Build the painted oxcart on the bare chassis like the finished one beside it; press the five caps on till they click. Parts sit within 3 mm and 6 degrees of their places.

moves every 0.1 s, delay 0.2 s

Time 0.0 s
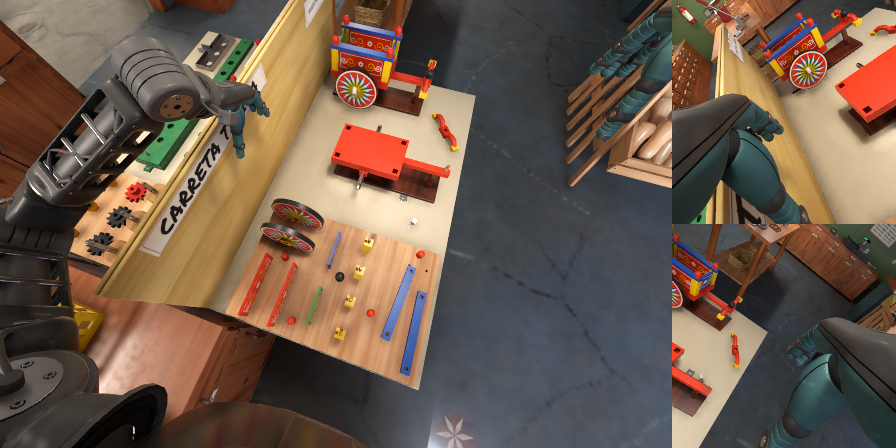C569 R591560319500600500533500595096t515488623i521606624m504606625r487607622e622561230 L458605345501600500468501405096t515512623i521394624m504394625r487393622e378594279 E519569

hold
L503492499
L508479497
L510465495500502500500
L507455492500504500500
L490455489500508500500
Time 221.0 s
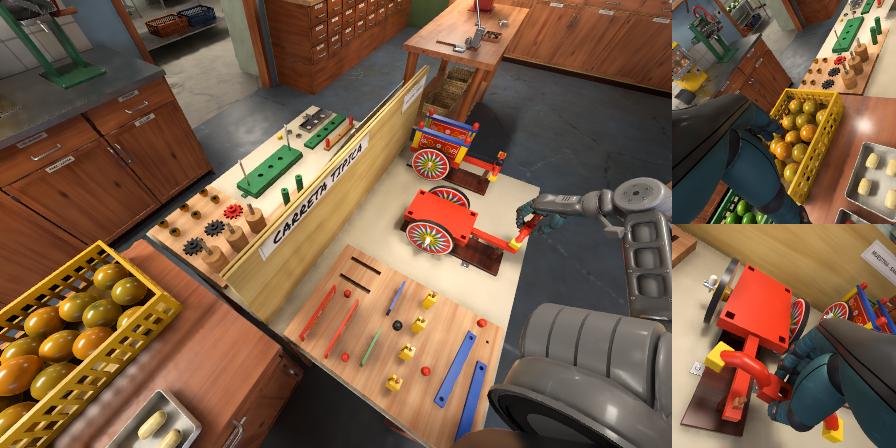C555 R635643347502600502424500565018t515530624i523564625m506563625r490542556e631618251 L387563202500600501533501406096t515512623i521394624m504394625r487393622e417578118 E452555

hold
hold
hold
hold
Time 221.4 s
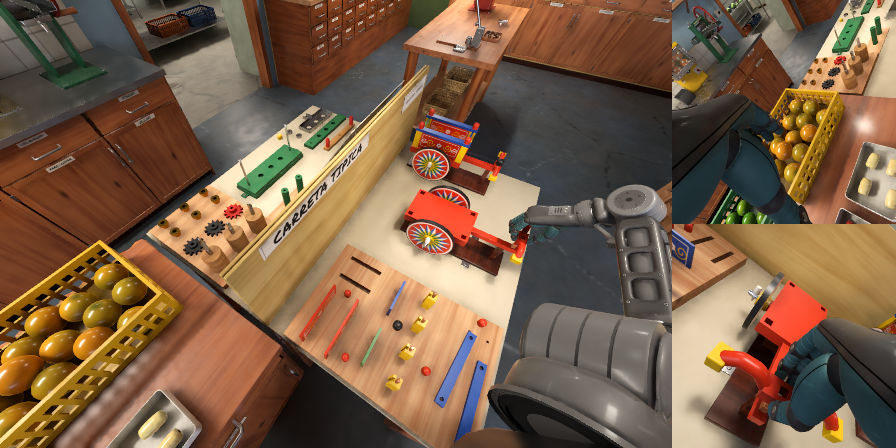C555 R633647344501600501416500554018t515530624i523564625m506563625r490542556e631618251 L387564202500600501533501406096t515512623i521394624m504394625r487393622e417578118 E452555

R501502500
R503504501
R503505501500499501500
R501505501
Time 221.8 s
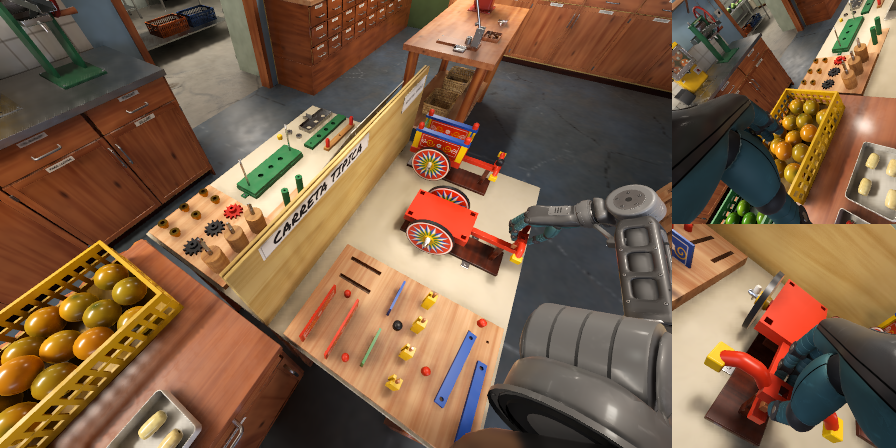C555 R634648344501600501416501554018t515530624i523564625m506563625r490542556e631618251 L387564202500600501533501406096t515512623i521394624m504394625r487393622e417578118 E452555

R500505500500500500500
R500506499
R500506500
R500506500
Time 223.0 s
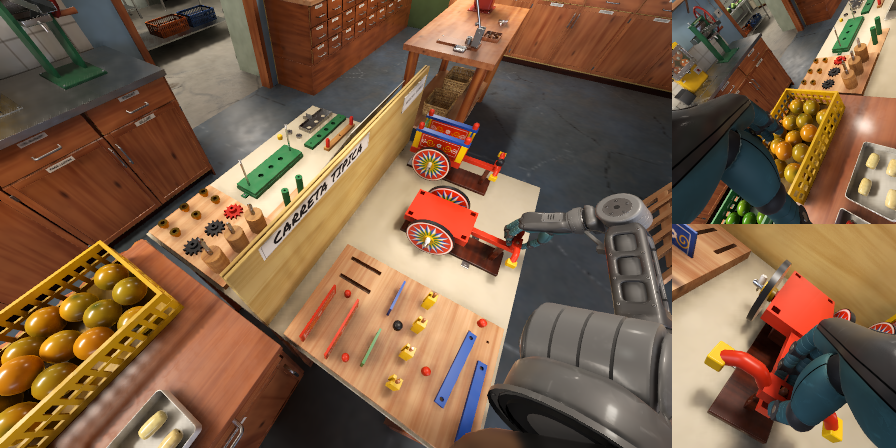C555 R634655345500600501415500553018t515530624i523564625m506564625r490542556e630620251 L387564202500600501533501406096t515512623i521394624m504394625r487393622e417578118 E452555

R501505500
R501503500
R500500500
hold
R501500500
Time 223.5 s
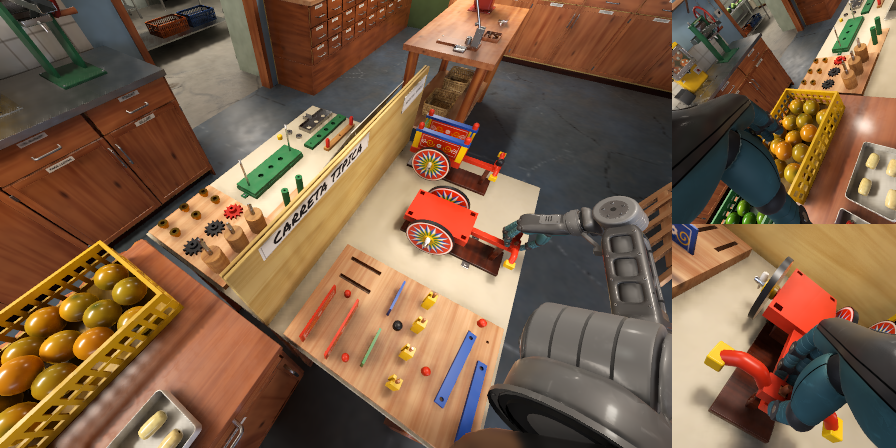C555 R634657345500600501415500553018t515530624i523564625m506564625r490542556e629621251 L387564202500600501533501406096t515512623i521394624m504394625r487393622e417578118 E452555

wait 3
Rt501515496i499492498m499492497
Rt500503500i500499500m500498500
Rt500498500i500502500m500502500
Rt500497500i500504500m500504500
Rt500494500i500506500m500506500r500499502
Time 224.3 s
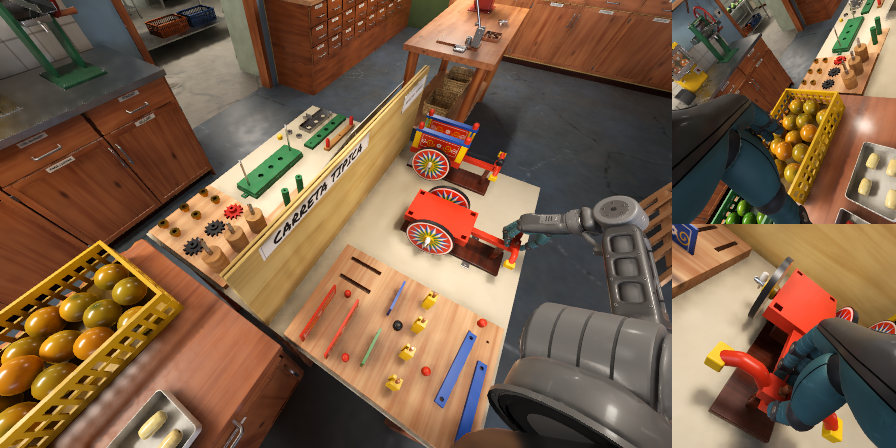C555 R634657345500600501415500553021t516529624i524565625m506565625r490542556e629621251 L387564202500600501533501406096t515512623i521394624m504394625r487393622e417578118 E452555

Rt500494500i500507500m500506500r500499505
Ri500506500m500504500r500499505
Ri500505500m500501500r500499506
Rr500499505
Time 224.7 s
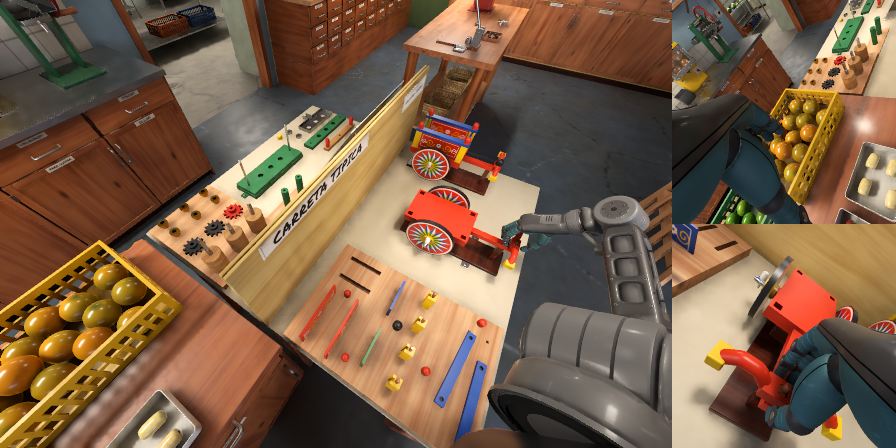C555 R635657345501600501415500553034t515523624i523572625m506572625r490541560e629621251 L387564202500600501533501406096t515512623i521394624m504394625r487393622e417578118 E452555

Rr500499504
R500495500
R500485500i501500500r500500501
R500476500i500497500r500500501
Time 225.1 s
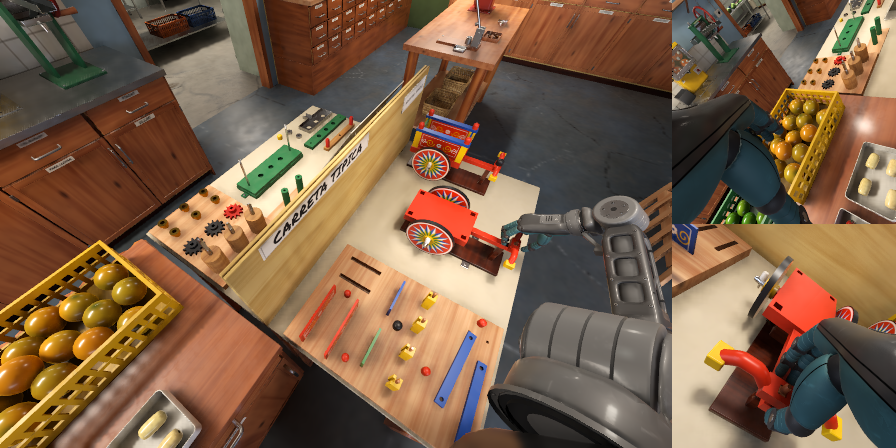C555 R634656345501600501415500553035t515522624i523574625m506571625r490540565e629621251 L387564202500600501533501406096t515512623i521394624m504394625r487393622e417578118 E452555

R500471500
R500474500
R500486500
hold
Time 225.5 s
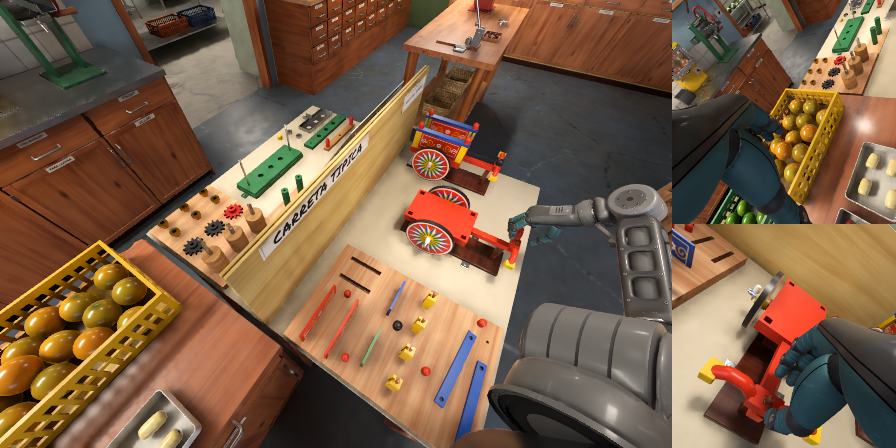C555 R634646345501600501415500553034t515522624i524572625m506571625r490540566e631618251 L387564202500600501533501406096t515512623i521394624m504394625r487393622e417578118 E452555

R500500500
hold
R500499500 L500499500
R500496500e500496500 L500496500e500496500
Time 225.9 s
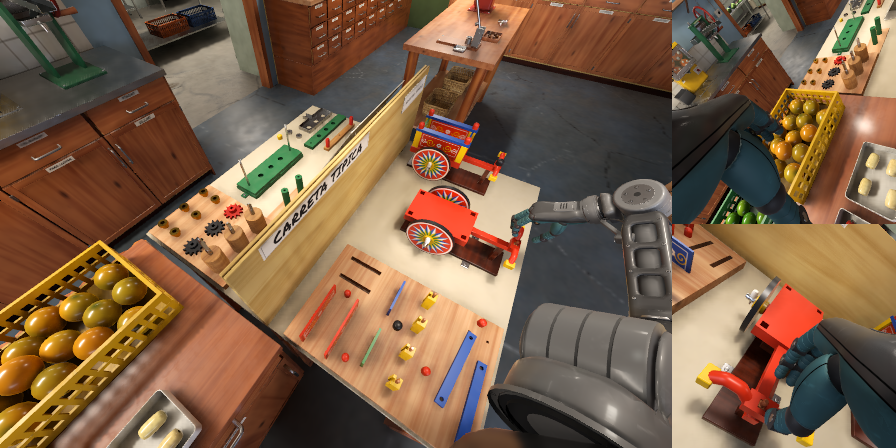C555 R634644345501600501415500553034t515522624i524572625m506571625r490540566e632617252 L387564202500600501533501406096t515512623i521394624m504394625r487393622e417578118 E452555

R500491500e500490500 L500491500e500491500
R500485500e500484500 L500485500e500485500
R500481500e500480500 L500480500e500480500
R500477500e500478500 L500476500e500476500
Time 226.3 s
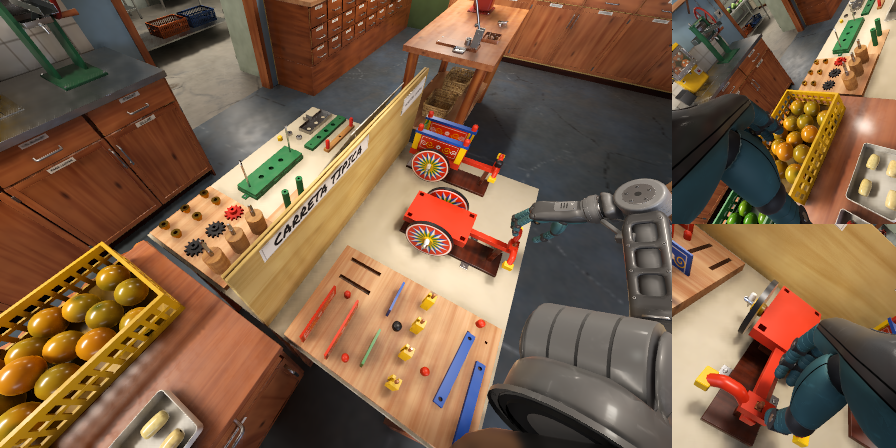C555 R634644345501600501415500553034t515522624i524572625m506571625r490540566e632618252 L387563202500600501533501406096t515512623i521394624m504394625r487393622e417578118 E452555

R500472500e501477501 L500473500e499473501
R500474500e501478500 L500475500e499475501
R500479500e501479500 L500478500e500478500
R500482500e500480500 L500481500e500481500
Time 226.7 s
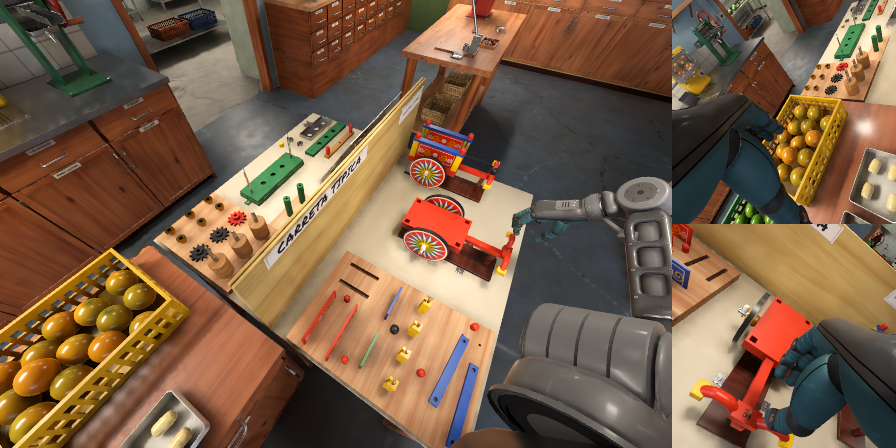C555 R634642345501600501415500553034t515522624i524572625m506571625r490540566e632617252 L387562201500600501533501405096t515512623i521394624m504394625r487393622e417576118 E452555

R500481500e500480500 L499481500e500480500
R500481500e500481500 L500481501e500481500
R500482500e500481500 L500481500e500481500
R500480500e500481500 L500481500e500481500
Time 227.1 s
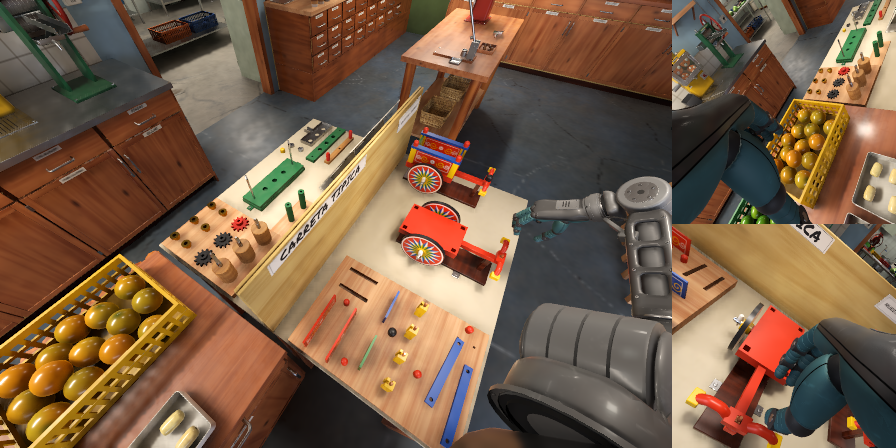C555 R634642345501600501415500553034t515522624i524572625m506571625r490540566e632617252 L387562202500600501533501406096t515512623i521394624m504394625r487393622e417576118 E452555

R500481500e500481500 L500481500e500481500
R500482500e499481500 L500482500e500482500
R500480500e500479500 L500480500e500479500
R500479500e500479500 L500479500e500478500
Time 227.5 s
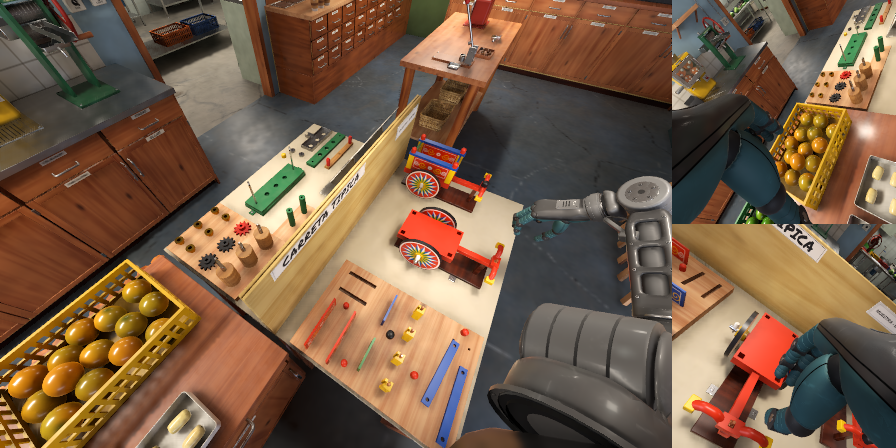C555 R634642345501600501415500553034t515522624i524572625m506571625r490540566e632617252 L387562201500600501533501406096t515512623i521394624m504394625r487393622e417576118 E452555

R500479500e500479500 L500478500e500479500
R500480500e500479500 L500480500e500480500
R500480500e500479500 L500480500e500480500
R500479500e500480500 L500479500e500479500
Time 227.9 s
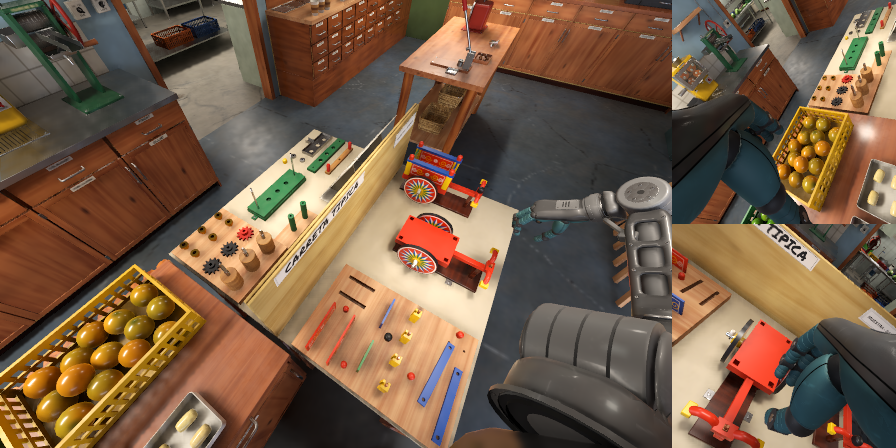C555 R634642345501600501415500553034t515522624i524572625m506571625r490540566e632617252 L387562201500600501533501406096t515512623i521394624m504394625r487393622e417576118 E452555

R500480500e500481500 L500480500e500480500
R500485500e499482500 L500485500e501484500
R500491500e498486499 L500491500e501490500
hold
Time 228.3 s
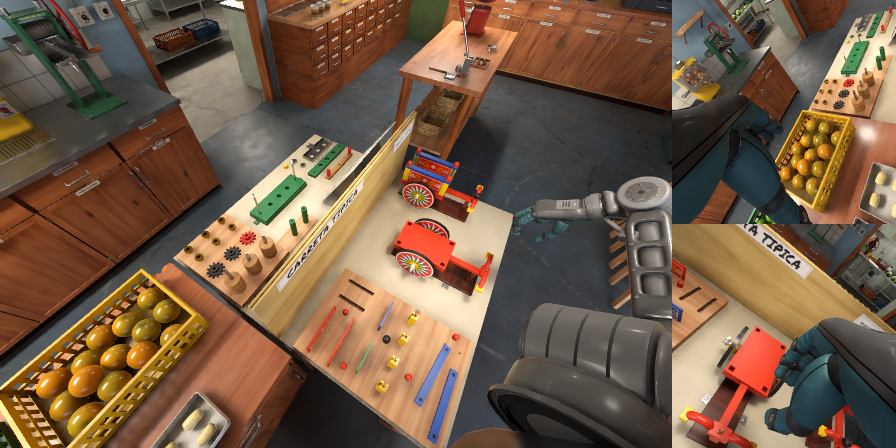C555 R634642345501600501415500553034t515522624i524572625m506571625r490540566e632618252 L387562201500600501533501406096t515512623i521394624m504394625r487393622e417577118 E452555

R500499500
hold
hold
L500499500
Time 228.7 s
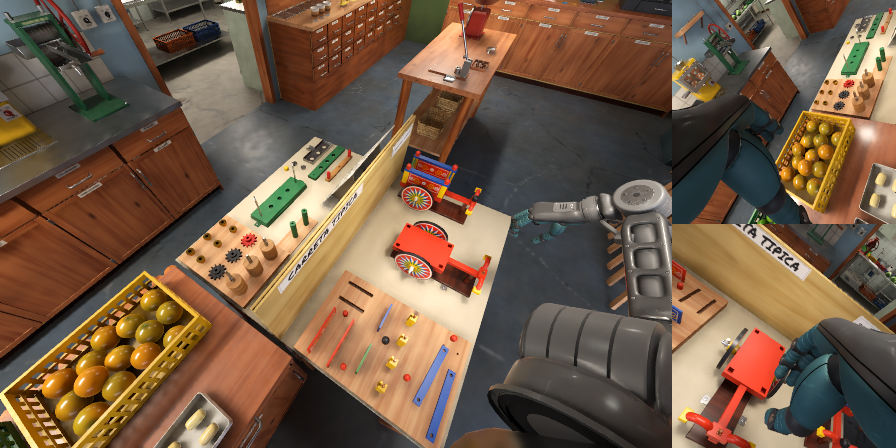C555 R634644345501600501415500553034t515522624i524572625m506571625r490540566e632617252 L387564202500600501533501405096t515512623i521394624m504394625r487393622e417578118 E452555

B499500499
B494499490
B485498473
B475496455
B468493443
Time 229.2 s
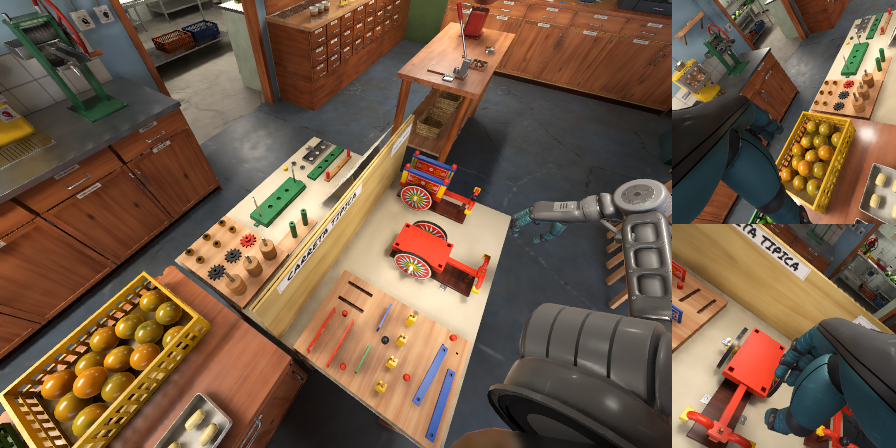C555 R634644345500600501415500553034t515522624i524572625m506571625r490540566e632617252 L387563202500600501533501406096t515512623i521394624m504394625r487393622e417578118 E452555

B465491439
B467490442
B474491452
B483494468
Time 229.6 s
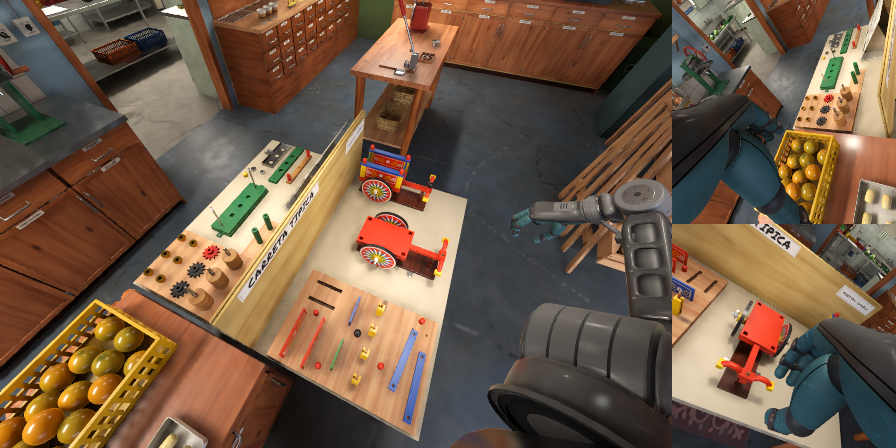C555 R635644345501600501415500553034t515522624i524572625m506571625r490540566e634617249 L387564201500600501533501406096t515512623i521394624m504394625r487393622e417578120 E452555

B493497487
hold
hold
hold
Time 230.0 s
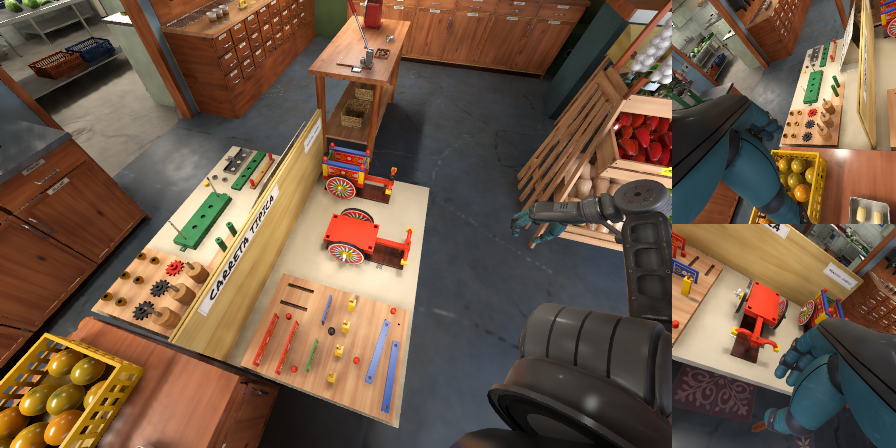C555 R635644345500600501415500553034t515522624i524572625m506571625r490540566e632617252 L387564201500600501533501406096t515512623i521394624m504394625r487393622e417577118 E452555

hold
hold
R492495498500497500500t500494500i500506500m500507500
R482492496500494500500
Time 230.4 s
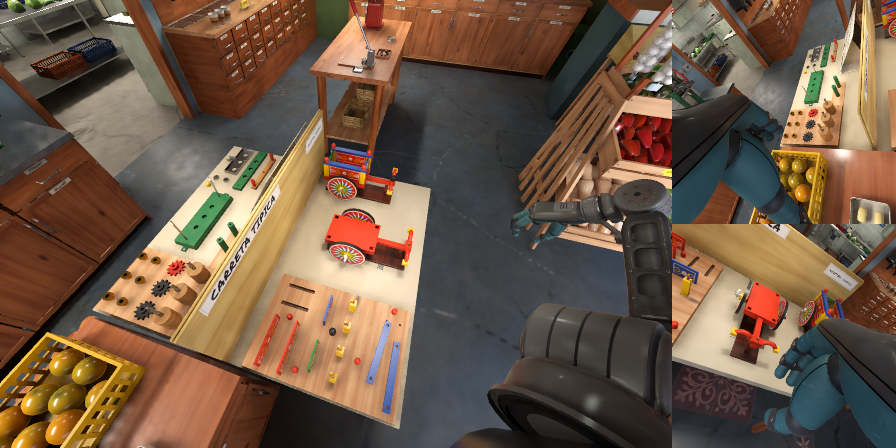C555 R634644345501600501415500553034t515522624i524572625m506571625r490540566e632617252 L387564202500600501533501406096t515512623i521394624m504394625r487393622e417578118 E452555

R468502494500489500500
R457517491500484500500
R450525489500481501500t500499500
R448525489500480501500
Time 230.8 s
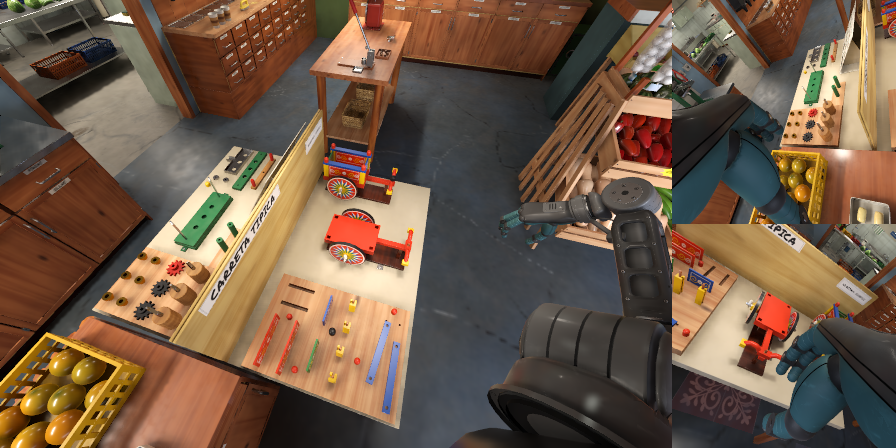C555 R624644343501600501409500542046t515517624i524577625m506578625r490540566e631618251 L387564202500600501533501406096t515512623i521394624m504394625r487393622e417578118 E452555

R448525490500478500500
R448525490500476500500
R448525489500475500500
R448525489499474501500
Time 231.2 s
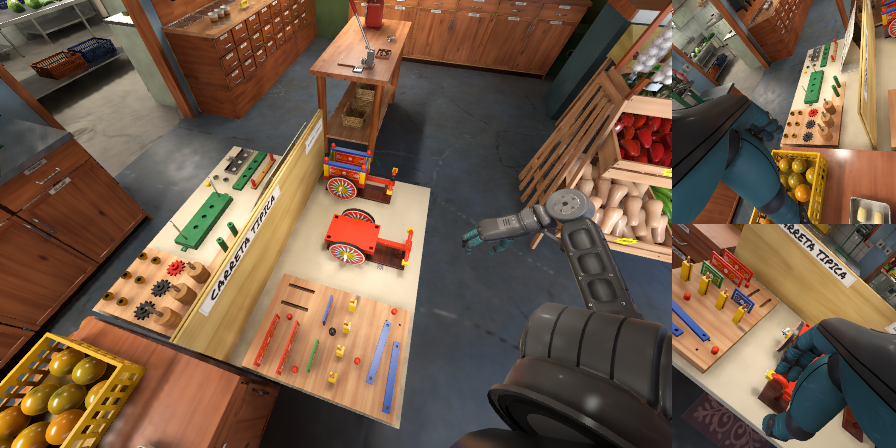C555 R599657337501600501400500507047t515516624i524577625m506578625r490540566e627623251 L387564202500600501533501406096t515512623i521394624m504394625r487393622e417578118 E452555

R448525489499474501500
R448525490500474500500
R448525489500474500500
R448524490500473501500
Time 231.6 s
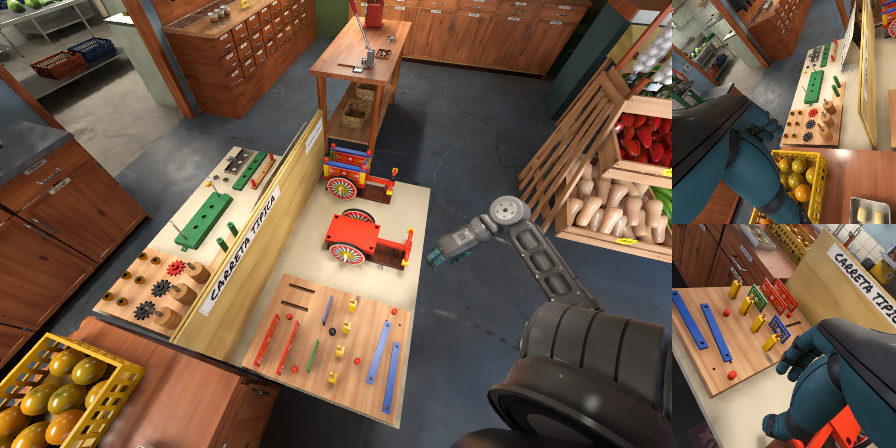C555 R579667333500600500404500473047t515516624i524577625m506578625r490540566e626624257 L387564202500600501533501406096t515512623i521394624m504394625r487393622e417578118 E452555

R448524489500474501500
R448525489500475500500
R448525489500475500500
R448525489500476501500
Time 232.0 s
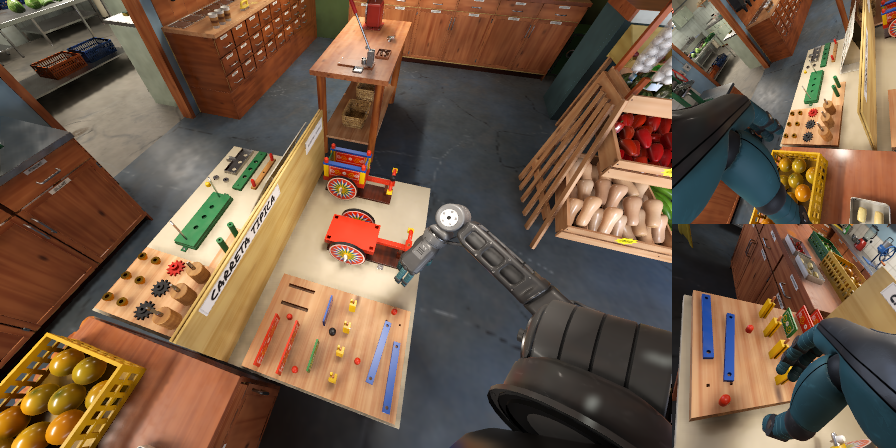C555 R556678328500600500422500437047t515516624i524577625m506578625r490540566e622627271 L387564202500600501533501406096t515512623i521394624m504394625r487393622e417578118 E452555

R448525488500478501500
R448525488500479500500
R450525489500481500500
R455524490500484501500e456515514
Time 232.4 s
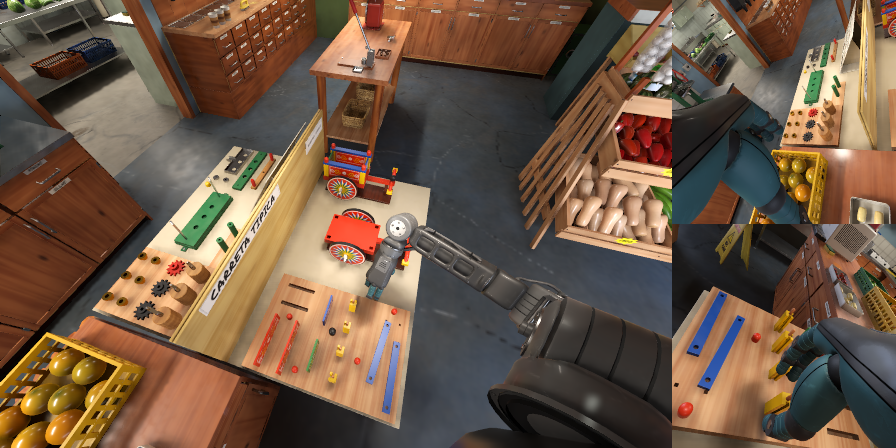C555 R531690323501600500452501412047t515516624i524577625m506578625r490540566e606632290 L387564201500600501533501406096t515512623i521394624m504394625r487393622e417578118 E452555

R470523493500489501500
R485522496500493500500
R496514499
hold
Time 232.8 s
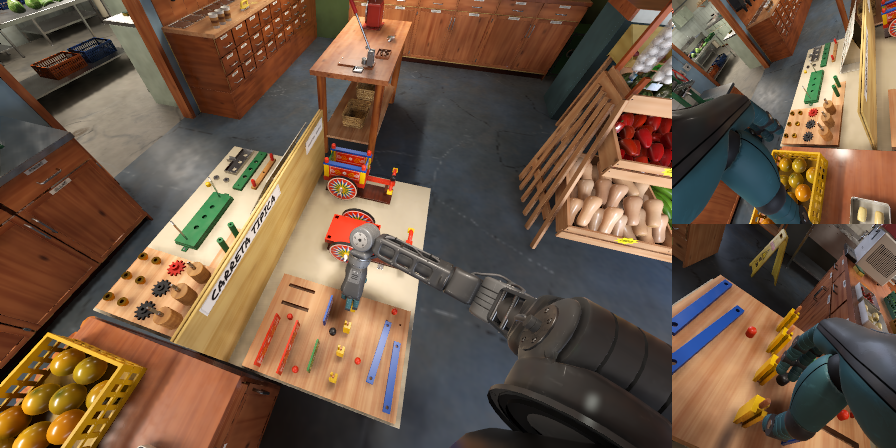C555 R518699320500600500468500405047t515516624i524577625m506578625r490540566e593637293 L387564201500600501533501406096t515512623i521394624m504394625r487393622e417578118 E452555

R501499500500500501500
hold
R500500500
R500501500t500505500i500495500m500495500
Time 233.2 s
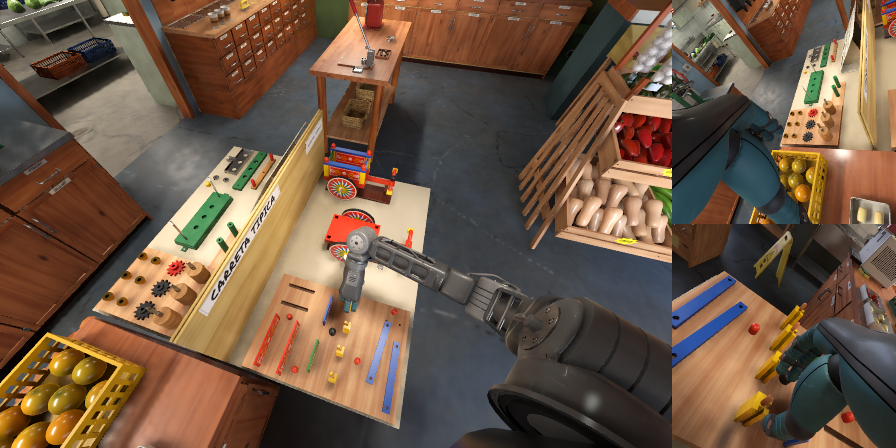C555 R517702320500600500470500405047t515516624i524577625m506578625r490540566e591638294 L387564202500600501533501406096t515512623i521394624m504394625r487393622e417578118 E452555

R501507500
R502514500i500495500m500495500
R501520500t500504500i500495500m500495500
R500522500i500496500m500495500
R500519500t500503500i500495500m500495500
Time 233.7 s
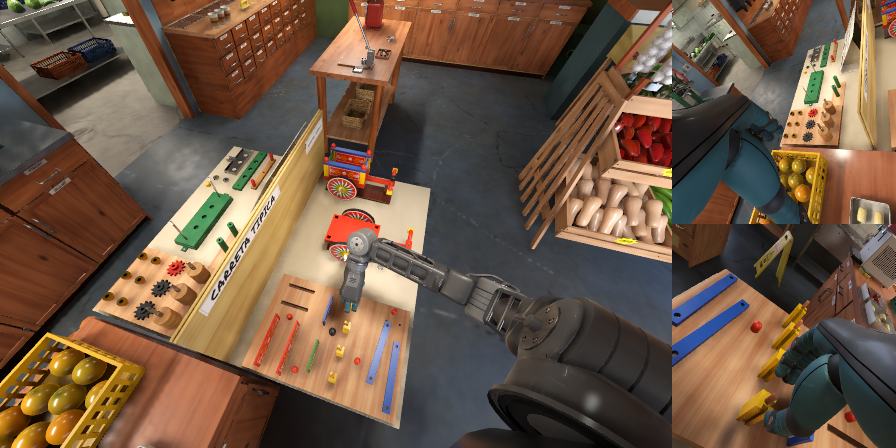C555 R518706320500600500470500405037t515521624i524572625m506573625r490540566e590638293 L387564202500600501533501406096t515512623i521394624m504394625r487393622e417578118 E452555

R500514500t500504500i500495500m500495500
R500508500m500495500
R500504500t500504500i500495500m500495500
Rt500504500i500495500m500495500
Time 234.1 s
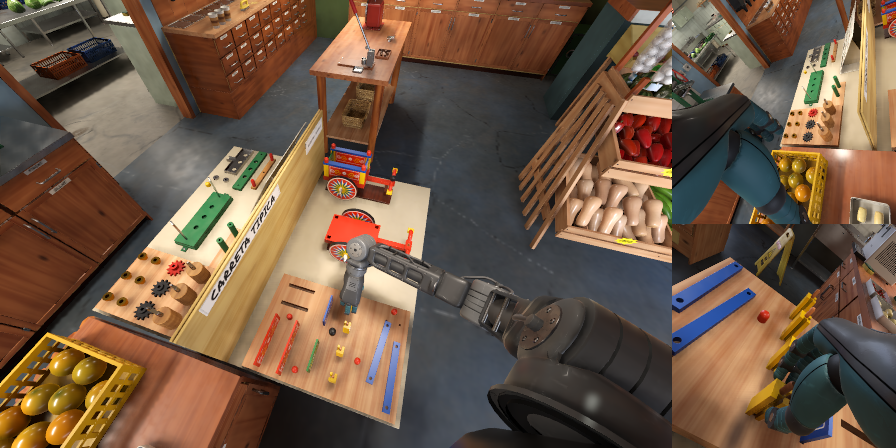C555 R518713320500600500470500405027t515525624i524566625m506567625r490540566e588639293 L387564202500600501533501406096t515512623i521394624m504394625r487393622e417578118 E452555

Rt500504500i500495500m500495500
Rt499504500i500495500m500495500
R500501500t500506499i500498499m500497499
R500501500t501518495i499493497m500493496r500501498
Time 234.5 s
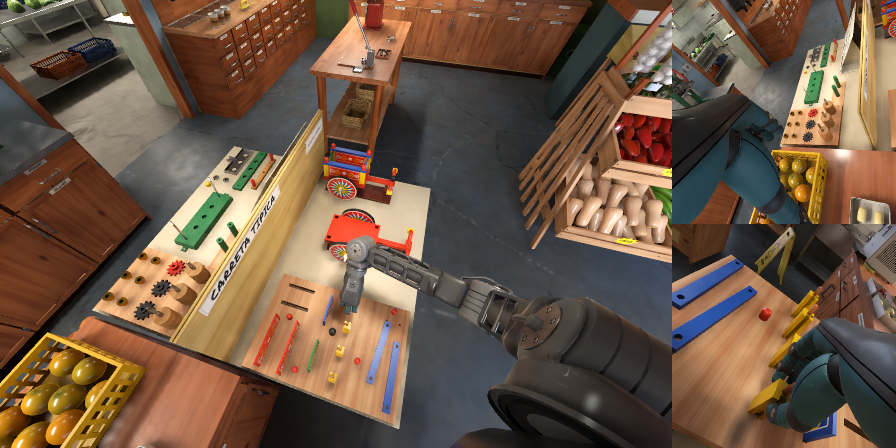C555 R518714320500600500470500405019t516527625i524561626m506561626r490540566e587639293 L387564202500600501533501406096t515512623i521394624m504394625r487393622e417578118 E452555

Rt503529489i498488495m499488493r500500497
R500498500t503530488i497486495m499486493
R500486500t503530488i497485495m499485493r500500497
R499474503500502499500r500500497
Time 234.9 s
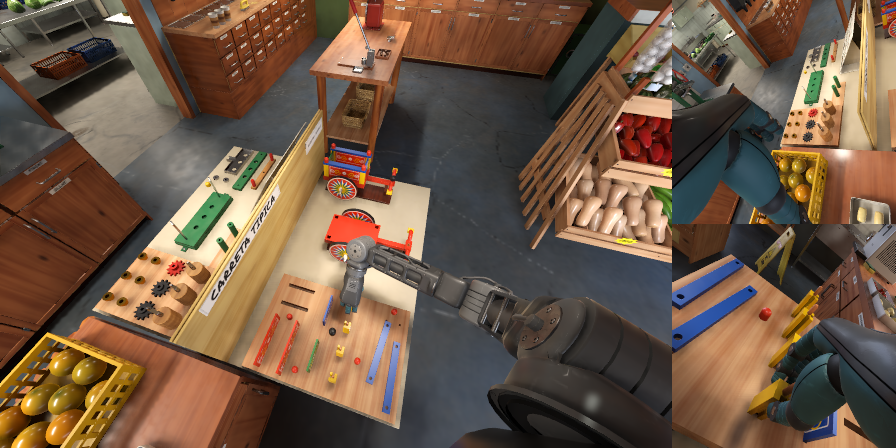C555 R518714320500600500470500405016t515530624i524560625m506561625r490541564e587639293 L387564202500600501533501406096t515512623i521394624m504394625r487393622e417578118 E452555

R496469513500512499500i498484494
R491469523500522500500r500500497
R488474530500528500500
R487480533500529500500e494503498
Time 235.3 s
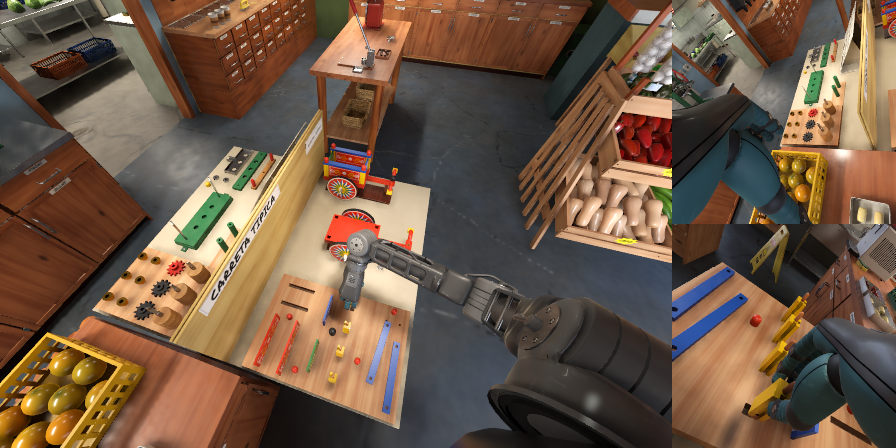C555 R516703324501600500458501409015t516530624i523560625m506560625r490540561e591638294 L387564202500600501533501406096t515512623i521394624m504394625r487393622e417578118 E452555

R487484532500529500500r500501498
R488485529500529500500
R489485528500528500500
R489486527500528500500r500501498
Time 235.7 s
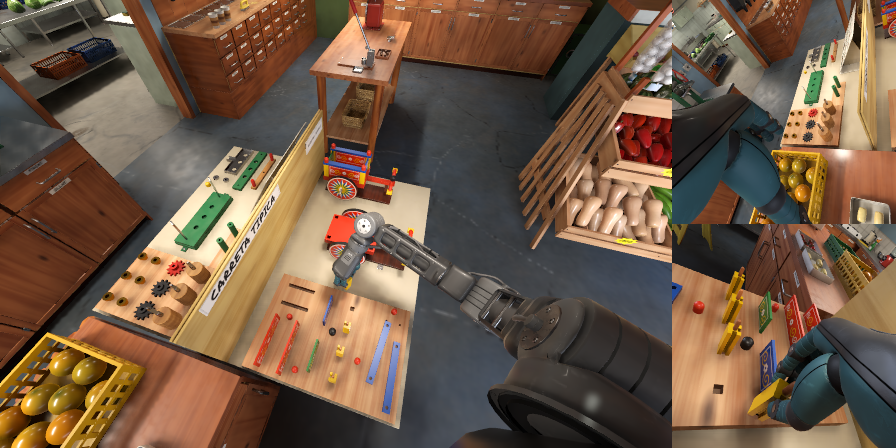C555 R511695337501600500424500435015t515530624i523560625m506560625r490541558e588639293 L387564202500600501533501406096t515512623i521394624m504394625r487393622e417578118 E452555

R489487527500529500500
R490487526500529500500
R490487525501528500500
R490487525501528500500
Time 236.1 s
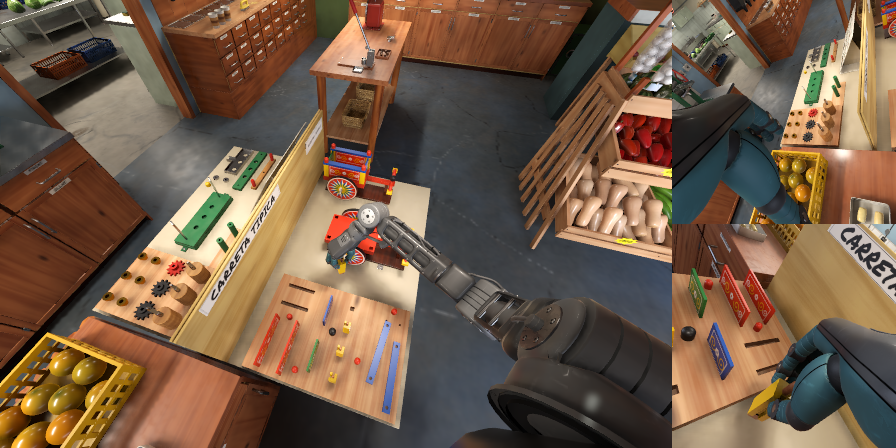C555 R506688349500600499404500474015t515530624i523560625m506560625r490542556e586640292 L387564202500600501533501406096t515512623i521394624m504394625r487393622e417578118 E452555

R490488525500529500500e487507493
R490489525500529500500
R491490525500529500500
R491490526501529500500
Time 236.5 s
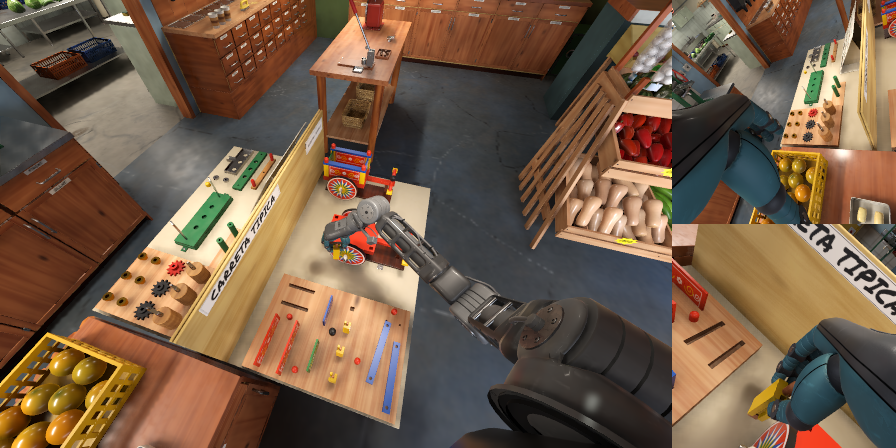C555 R502683359500600500401500511015t515530624i523560625m506560625r490542556e582642290 L387564202500600501533501406096t515512623i521394624m504394625r487393622e417578118 E452555

R491491526501529500500
R491492526500528500500
R492493528500529500500
R493495529500529500500
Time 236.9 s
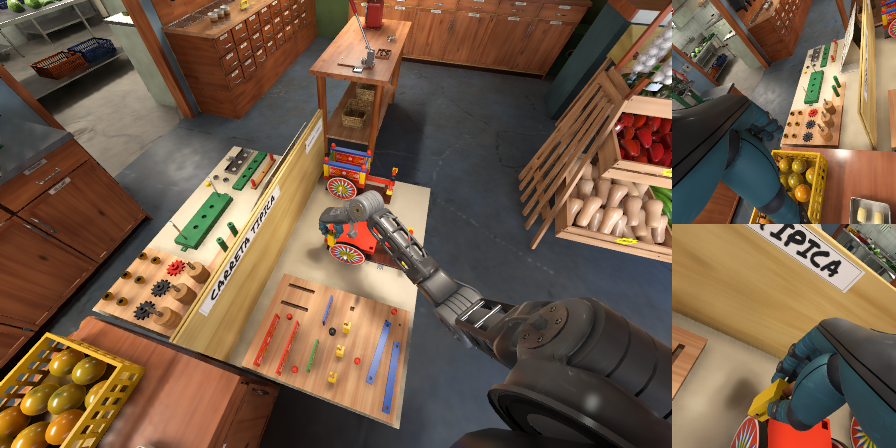C555 R498679370500600500415500552015t515530624i523560625m506560625r490542556e574643289 L387564201500600501533501406096t515512623i521394624m504394625r487393622e417578118 E452555

R493497529500529500500
R494498530500529499500
R496500531500528499500e475490515
R498501533501528499500e478487518
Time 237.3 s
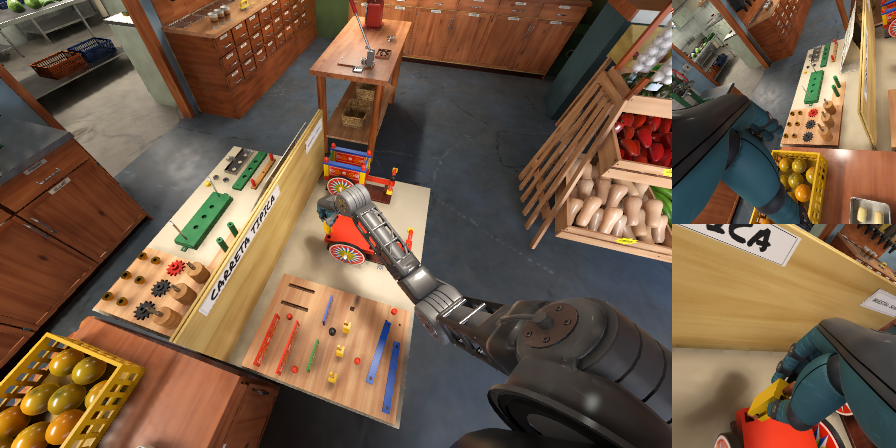C555 R495677384499600499450500586015t515530624i523560625m506560625r490542556e558642292 L387564202500600501533501406096t515512623i521394624m504394625r487393622e417578118 E452555

R504503534501529499500e475485518
R508506534500529500500
R516510532500529500500
R522513529500527499500
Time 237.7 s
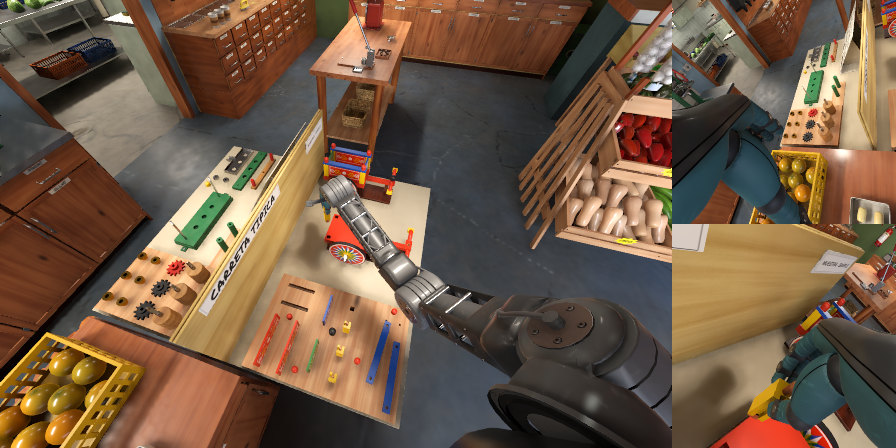C555 R495677397500600500485500599015t515530624i523560625m506560625r490542556e550638298 L387564202500600501533501406096t515512623i521394624m504394625r487393622e417578118 E452555

R518518519500521499500
R510520510501515500500
R504514503501508500500
R501505500
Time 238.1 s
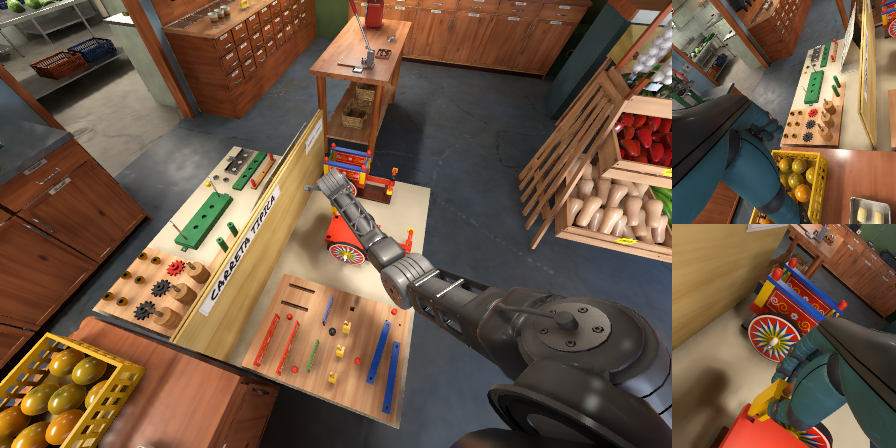C555 R502683409500600500523500597015t515530624i523560625m506560625r490542556e543630306 L387564202500600501533501406096t515512623i521394624m504394625r487393622e417578118 E452555

hold
hold
hold
hold
